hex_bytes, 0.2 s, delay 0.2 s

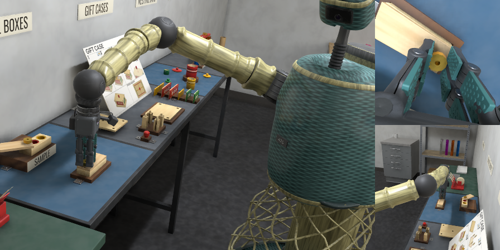R -221 621 1121, 0 100 0, -1 0 -100, 21. Base. Camera 1485, 5 39 92, 99 -14 0

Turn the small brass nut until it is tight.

8008008007FD801D10E3C800800800
